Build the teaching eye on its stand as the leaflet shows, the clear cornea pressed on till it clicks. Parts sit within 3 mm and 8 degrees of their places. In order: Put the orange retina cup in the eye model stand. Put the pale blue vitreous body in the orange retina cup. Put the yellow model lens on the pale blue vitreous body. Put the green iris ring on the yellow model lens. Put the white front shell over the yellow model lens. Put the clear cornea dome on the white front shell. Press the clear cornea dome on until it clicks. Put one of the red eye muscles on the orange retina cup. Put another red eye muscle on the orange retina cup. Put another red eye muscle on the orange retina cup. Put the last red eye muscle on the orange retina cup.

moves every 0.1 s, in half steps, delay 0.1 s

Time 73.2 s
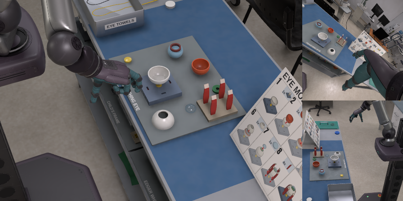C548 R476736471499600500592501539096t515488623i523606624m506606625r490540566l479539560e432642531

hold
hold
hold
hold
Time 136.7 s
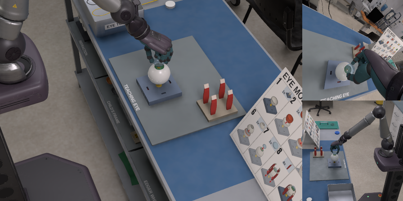C548 R507785553499600500600501491020t515522624i515569625m506545563r490542556l478542551e419668553

hold
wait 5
R499508498
R499518498
R499522498
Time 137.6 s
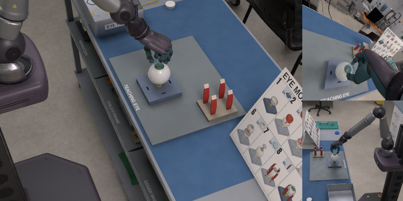C548 R506785553500600500600500491020t515522624i515569625m506545563r490542556l478542551e419668552

R499518498t500512498r500501500
R499510498
hold
hold
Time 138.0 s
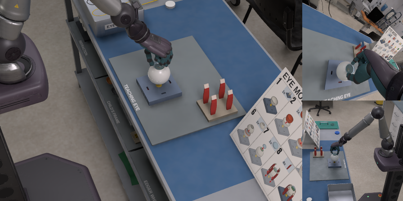C548 R507788553500600500600501491020t515522624i515569625m506545563r490543556l478542551e422669554

hold
hold
Rt500506499i501494499
Rt501500500i500499500
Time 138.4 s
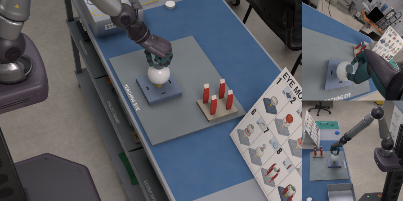C548 R507788553499600500600501491020t515522624i515569625m506545563r490543556l478542551e422669554

Rt500498500i500502500
Rt500496500i500504500
Rt500495500i500506500m500499503r500499502l500499501
Rt500496500i500506500m500500506r500500504l501497503
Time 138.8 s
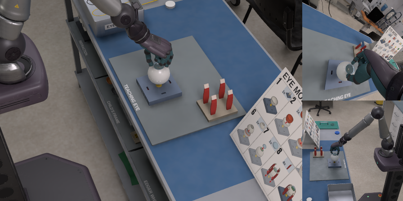C548 R507788553499600500600501491025t515519624i515572625m506545563r490543556l478542551e422669554

Rt500499500i500503500m500500506r500499504l500499504
Rt500501500m500500506r500498506l500499503
R497492499m500499505r500498505l500499506
R497482499m500499504r500500503
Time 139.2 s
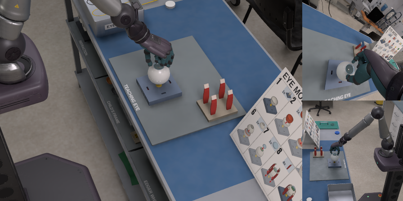C548 R507788553499600500600501491028t515517624i515576625m506544571r490541562l478540555e422669554

R497470499r500500502
R499462498499500498500r500500502l501500501
R499466498
R499478498
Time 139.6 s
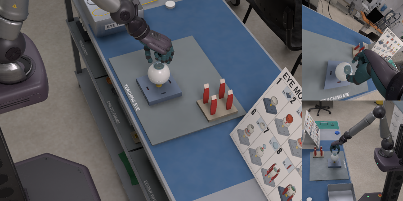C548 R507784553500600500600500491028t515517624i515576625m506543573r490541565l479539559e419667553

Rm500500501
hold
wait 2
Rt500505500i500495500
hold
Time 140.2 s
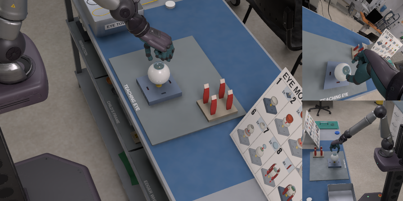C548 R507782553500600500600500491028t515517624i515576625m506543574r490541566l479539559e417667552

Rt500505500i500495500
Rt500505500i500495500
Rt500504500i500495500
Rt500504500i500494500
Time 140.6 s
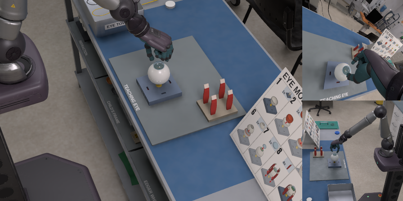C548 R507782553500600500600500491019t515523625i515571625m506543574r490541566l479539559e417667552

Rt500505500i500494500
Rt500505500i500494500
Rt500505500i500494500
Rt500505500i501494500
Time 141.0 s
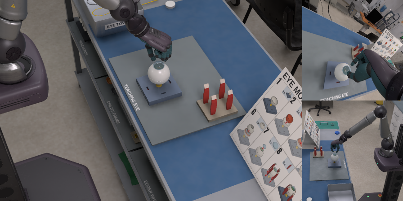C548 R507782553500600500600500491010t515528625i515564626m506543574r490541566l479539559e417667552

Rt500505500i501494500
Rt500505500i501494500
Rt500505500i501494500
Rt500505500i501494500
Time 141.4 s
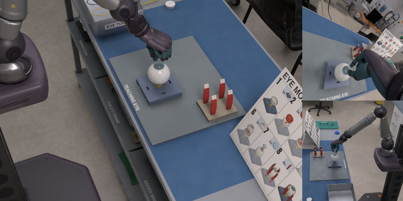C548 R507782553500600500600500491001t515534625i516557626m506543574r490541566l479539559e417667552

Rt500505500
Rt500505500i500497499
R497504497t500503499i500497499
R495512498501502502500t500505498i500497499m500500498r500500499l500500499
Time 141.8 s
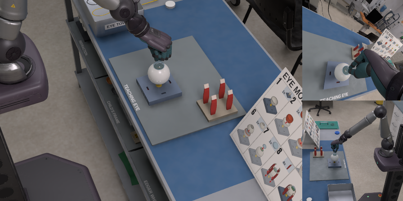C548 R507782553500600500600500491000t515538625i517551625m506543574r490541566l479539559e417667552

R495518498t500504499i500499500
R495518498t500506499i500498500
R497514497t501507498i501496498m500500499r500500499l500501499
Rm500500498r500500498l500501498
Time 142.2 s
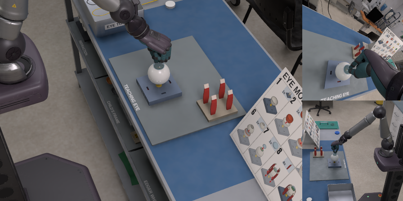C548 R506784553499600500600501491000t515539625i517551625m506543573r490541565l479539559e419667553

Rt501505498i501497499
Rt500505499i500499500m500501500r499500500l501500500
Rt501510497i501494498m500500501r500500501
Rt501512496i501492497m500501500r499500500
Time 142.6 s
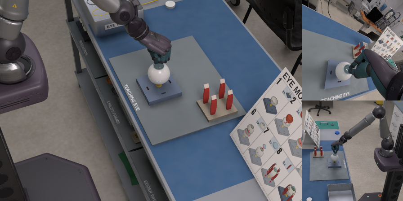C548 R506785553500600500600500490000t515539625i517550625m506543571r490541563l479540557e419668553

Rt503525490i504478490m500500497r500500498l500500498
R497510499t504530486i506472485r500500497
R497516497t504526489i505476488m500500497l500500498
R495520498t502506498i501496498m500500498r500501498l500501498
R495526498t502511497i501492497m500500499l500501499
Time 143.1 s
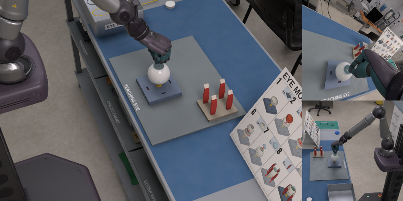C548 R506785553500600500600500490000t514541625i517549625m506544568r490541561l479540555e420668553

R495532498t504529486i505474486m500500499
R495536498t505530486i506472486m500501498r500501498l500500498
Rm500500497r500501497l500501498
Rt502515495i502488495m500500497
